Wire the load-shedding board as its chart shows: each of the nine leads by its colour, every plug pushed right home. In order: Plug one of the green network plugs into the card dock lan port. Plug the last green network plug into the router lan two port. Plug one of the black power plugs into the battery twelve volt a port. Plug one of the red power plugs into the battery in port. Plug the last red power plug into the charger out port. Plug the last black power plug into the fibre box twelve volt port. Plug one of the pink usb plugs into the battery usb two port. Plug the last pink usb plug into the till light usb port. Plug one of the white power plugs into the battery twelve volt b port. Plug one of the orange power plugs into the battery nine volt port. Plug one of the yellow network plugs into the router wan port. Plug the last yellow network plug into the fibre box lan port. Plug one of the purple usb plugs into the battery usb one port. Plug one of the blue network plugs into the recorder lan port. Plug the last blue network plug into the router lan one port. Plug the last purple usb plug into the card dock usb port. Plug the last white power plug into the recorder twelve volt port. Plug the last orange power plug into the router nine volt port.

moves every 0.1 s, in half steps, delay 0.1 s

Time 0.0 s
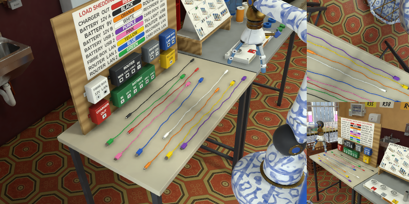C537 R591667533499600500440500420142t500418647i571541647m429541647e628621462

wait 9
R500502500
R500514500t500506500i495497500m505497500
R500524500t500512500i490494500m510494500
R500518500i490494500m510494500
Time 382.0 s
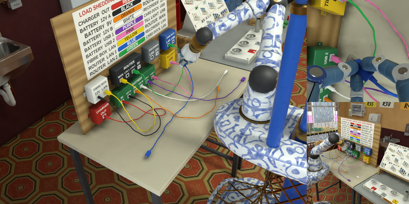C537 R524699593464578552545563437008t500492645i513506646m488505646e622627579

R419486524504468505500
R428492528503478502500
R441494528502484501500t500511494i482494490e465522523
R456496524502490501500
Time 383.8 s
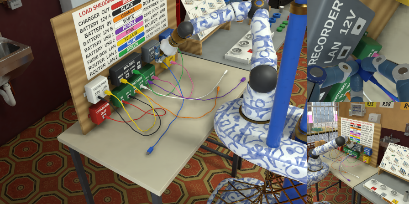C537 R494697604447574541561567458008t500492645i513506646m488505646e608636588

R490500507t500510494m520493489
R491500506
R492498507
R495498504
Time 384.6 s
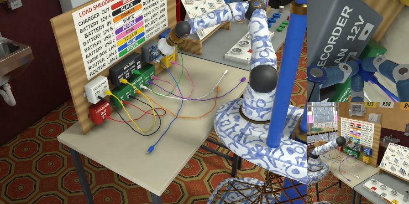C537 R492696606446574541560568458008t500493644i513507646m488506646e605637588

R499494502514500518500
R498496503514500521500t500505498i481492490
R496500505516500522500t500501500i480492489
R496500505514500521500t500499501m521493488
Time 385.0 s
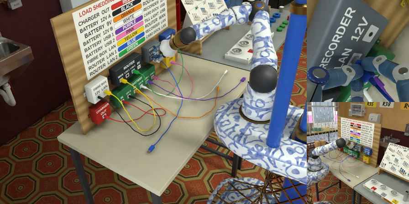C537 R491696606437561548550579465003t500499641i513506646m488505646e609640590

R494500505i480494489m521494489
R492500507504500505500i480495489
R492500507i480495490
hold
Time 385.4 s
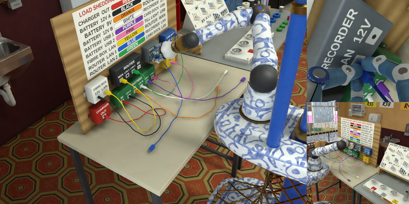C537 R491695606432554551544584470003t500499641i513506646m488506646e611644592

Rt500499501i480495490m522495488
hold
R499500502500500500500
Rt500499501i480495489
hold
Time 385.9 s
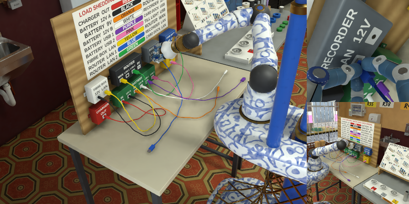C537 R491695606432554550544584470004t500498642i513506646m488506646e611644591

Ri479496489
R500500500t500499500m523495487
hold
Rt500499501
Rt500505497i483491490m518491489
hold
R498500503t500502498i485493492m516492491
R494500505t500493502i493499497m507499496
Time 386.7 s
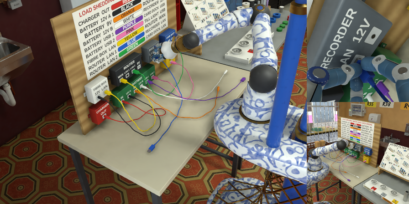C537 R491696606432554550544584470004t500498642i513505646m488505646e611644591

R494500505t500484504i502504500m497504500
R494500505t500482505i505505501m494506501
Rt500487503i505506501m494506501
Rt500491502i505504501m495505501
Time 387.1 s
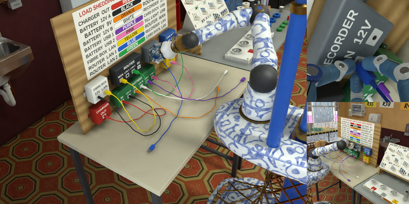C537 R490696607432554550544584470015t500487644i515508646m485507646e611644592

Rt500491503i502502501m498502500
Rt500490503
Rt500489504i499499500m501499500
Rt500488504
R499500502502500504500t500487505
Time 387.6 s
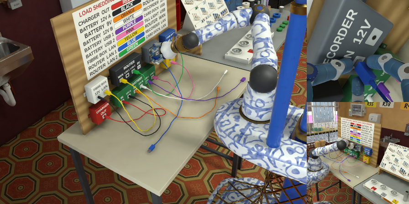C537 R491696607432554550544584470023t500484644i519511647m481511647e611644592

R503502500506500509500t500486505
R508506496509500514500t500486505
R513506493514500518500t500487504
R517508491516500522500
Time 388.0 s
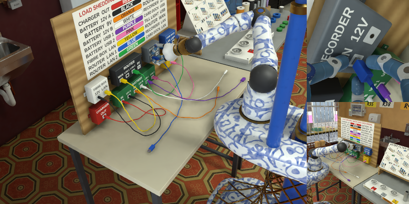C537 R492696606428546553538589474028t500476647i518510647m482510647e613648593

R519510489516500525500t500498501
R519508489516500525500t500507498
R520508487516500525500t500509498
R516508489513500523500t500508498
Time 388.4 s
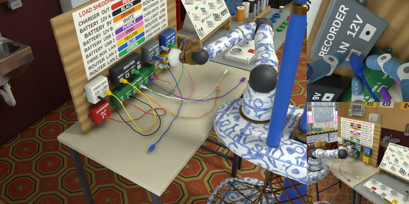C537 R496698603422526557522597486030t500473648i518510647m482510647e618662596

R512506491509500517500
R506502495507500510500t500502499
hold
hold
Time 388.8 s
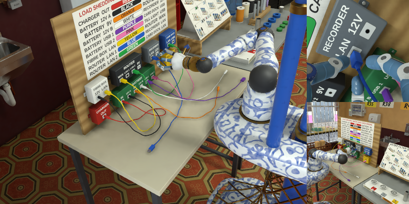C537 R498698602419514558511599492026t500479647i518510647m482510647e622674597

hold
R500504497t500503500i497498500m503498500
R498506496t500505500i495497500m505497500
hold
R498502499t500505500i495497500m505497500
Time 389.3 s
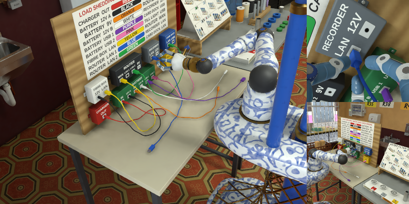C537 R498699601419514558511599492021t500481647i516509647m484509647e621675597

Rt500505500i495497500m505497500
Rt500505500i495497500m505497500
R498498499t500505500i495497500m505497500
R497498500t500505500i495497499m505497499
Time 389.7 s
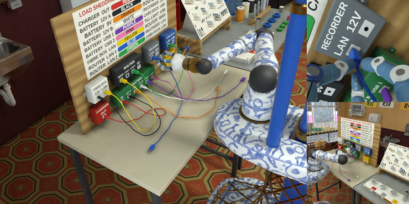C537 R497699601419514558511599492009t500488647i511506647m489506647e621675597

R494498505t500505500i495497499m505497499
R490498507t500499500i499500500m505497500
R486500509t500504498i494496497m506496497
R483502512t500510494i486491491m514492491
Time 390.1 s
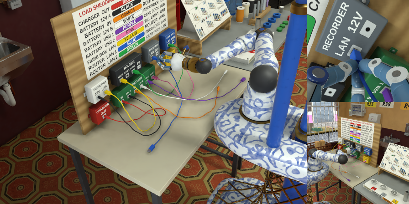C537 R497699601419514558511599492003t500491647i509505648m492505648e620675597

R481500515t500516491i479488486m520488485
R481500515t500516491i478488486m521488485
R486500512
Ri479488486
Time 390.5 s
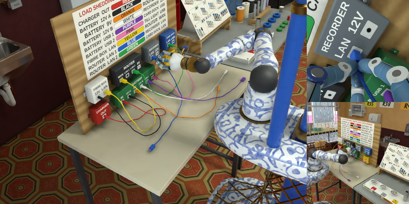C537 R495699602419514558511599492001t500491646i508504647m493504647e619675598

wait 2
R487502510t500513493i481490488m517490488
R490500510t500503496i493496494m506497494
R495500506t500491500i506504499m493505499
R500500500t500487500i511507500m488507500
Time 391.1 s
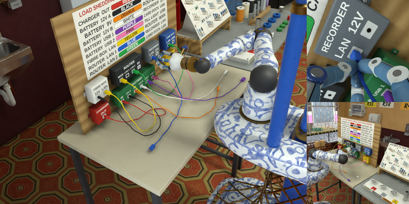C537 R495699602419514558511599492002t500491646i508504646m493504646e619675598

R509496494498500499500t500486501i512508501m486508501
R516488489495500494500t500492501i509505502m491505502
R519478485488500483500t500498501i503502501m496502501
R520472480479500471500
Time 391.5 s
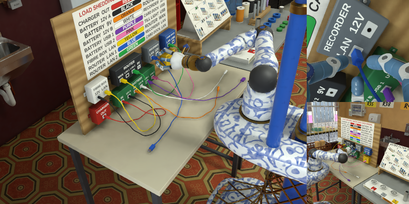C537 R497697601420519557515598489029t500477646i520511646m481511647e620672597

R521470466474502462500t500501500m501500500
R521470450468502456500
R516478429465500453500e476368446
R513488414467498454500e464402455
